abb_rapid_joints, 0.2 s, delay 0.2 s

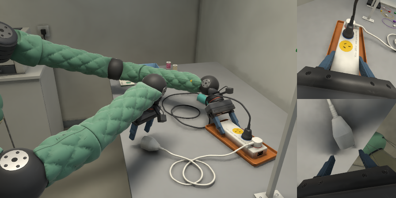R joints 77 -1 -85 82 -89 96 -77, 662 292 45, -26 -2 -96, -33 -94 11, 75. L joints 49 52 -44 74 -83 51 -44, 979 476 23, 57 -55 -61, -70 -72 0, 68. Torso joints 542. Camera 1001 -460 610, -33 83 -46, 93 37 0
T_ROB_R: MoveAbsJ [77.3,-0.9,-85.2,81.5,-88.9,95.8,-77.4], vmax, fine, tool0;
T_ROB_R: g_MoveTo 74.5;
T_ROB_L: MoveAbsJ [49.1,51.9,-43.7,74.2,-83.0,51.1,-44.2], vmax, fine, tool0;
T_ROB_L: g_MoveTo 67.7;
Set_torso [542.2];

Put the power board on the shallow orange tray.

T_ROB_R: MoveAbsJ [79.3,-1.2,-83.8,80.7,-87.2,97.4,-77.7], vmax, fine, tool0;
T_ROB_L: MoveAbsJ [48.7,51.8,-43.4,74.2,-82.6,50.5,-44.8], vmax, fine, tool0;
T_ROB_L: g_MoveTo 57.3;
